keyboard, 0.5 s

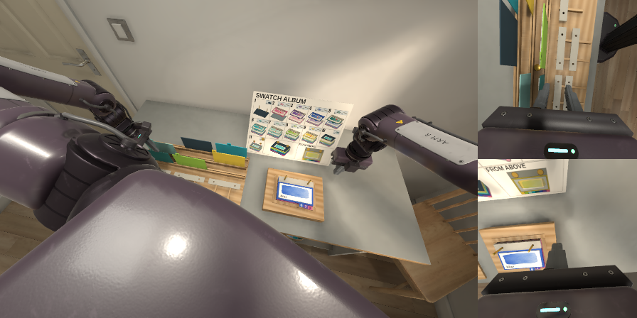R 385 600 314, 1 100 0, 98 0 -21, 0. L -346 584 386, 25 96 -7, -21 -1 -98, 31. Base. Head 39 58. Camera 754, 0 85 53, 100 0 0

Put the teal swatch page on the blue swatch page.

L> a53 r1 w8
